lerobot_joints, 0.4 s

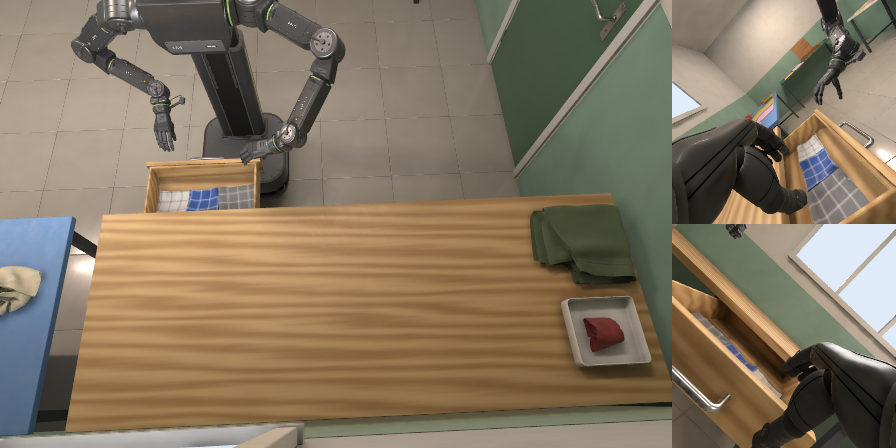R joints -23 51 -46 130 -59 -52 89, 320 -161 787, 50 6 -86, 86 11 51, 75, tips 13 -4 104, 18 83 105, 3 83 105, -11 84 102, -23 83 88. L joints 97 57 -126 94 -16 45 79, 477 180 915, 1 -34 -94, -3 94 -34, 44, tips 12 -11 104, 18 -67 105, 3 -68 105, -11 -68 102, -24 -70 91. Torso joints 724. Base. Camera 1280 432 2217, -38 2 -92, 5 100 0
{"right_j1.pos": -23.1, "right_j2.pos": 50.6, "right_j3.pos": -46.2, "right_j4.pos": 130.3, "right_j5.pos": -58.9, "right_j6.pos": -51.7, "right_j7.pos": 88.5, "right_grip.pos": 93, "right_thumb_x.pos": 12.8, "right_thumb_y.pos": -4.4, "right_thumb_z.pos": 104.5, "right_index_x.pos": 17.9, "right_index_y.pos": 83.0, "right_index_z.pos": 105.3, "right_middle_x.pos": 3.1, "right_middle_y.pos": 82.9, "right_middle_z.pos": 105.3, "right_ring_x.pos": -10.7, "right_ring_y.pos": 83.7, "right_ring_z.pos": 102.3, "right_little_x.pos": -23.1, "right_little_y.pos": 83.4, "right_little_z.pos": 88.2, "left_j1.pos": 97.4, "left_j2.pos": 56.8, "left_j3.pos": -125.7, "left_j4.pos": 93.8, "left_j5.pos": -15.8, "left_j6.pos": 44.9, "left_j7.pos": 79.0, "left_grip.pos": 54, "left_thumb_x.pos": 12.4, "left_thumb_y.pos": -11.1, "left_thumb_z.pos": 104.4, "left_index_x.pos": 17.7, "left_index_y.pos": -67.4, "left_index_z.pos": 105.2, "left_middle_x.pos": 3.2, "left_middle_y.pos": -67.7, "left_middle_z.pos": 105.1, "left_ring_x.pos": -10.9, "left_ring_y.pos": -68.0, "left_ring_z.pos": 102.5, "left_little_x.pos": -23.6, "left_little_y.pos": -69.6, "left_little_z.pos": 91.3, "t1.pos": 723.9, "forward.pos": 0.0, "left.pos": 0.0, "turn_left.pos": 0.0}

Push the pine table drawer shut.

{"right_j1.pos": -24.1, "right_j2.pos": 41.5, "right_j3.pos": -48.6, "right_j4.pos": 108.1, "right_j5.pos": -92.5, "right_j6.pos": -51.7, "right_j7.pos": 117.4, "right_grip.pos": 93, "right_thumb_x.pos": 13.1, "right_thumb_y.pos": -4.3, "right_thumb_z.pos": 104.5, "right_index_x.pos": 17.8, "right_index_y.pos": 83.0, "right_index_z.pos": 105.3, "right_middle_x.pos": 3.2, "right_middle_y.pos": 83.0, "right_middle_z.pos": 105.3, "right_ring_x.pos": -10.6, "right_ring_y.pos": 83.8, "right_ring_z.pos": 102.3, "right_little_x.pos": -23.1, "right_little_y.pos": 83.6, "right_little_z.pos": 88.4, "left_j1.pos": 97.4, "left_j2.pos": 56.7, "left_j3.pos": -125.7, "left_j4.pos": 93.8, "left_j5.pos": -15.7, "left_j6.pos": 45.0, "left_j7.pos": 79.0, "left_grip.pos": 54, "left_thumb_x.pos": 13.2, "left_thumb_y.pos": -10.4, "left_thumb_z.pos": 104.7, "left_index_x.pos": 17.6, "left_index_y.pos": -67.6, "left_index_z.pos": 105.2, "left_middle_x.pos": 3.2, "left_middle_y.pos": -67.7, "left_middle_z.pos": 105.1, "left_ring_x.pos": -10.9, "left_ring_y.pos": -68.2, "left_ring_z.pos": 102.5, "left_little_x.pos": -23.5, "left_little_y.pos": -69.6, "left_little_z.pos": 91.2, "t1.pos": 723.9, "forward.pos": 0.1, "left.pos": 0.0, "turn_left.pos": 0.0}
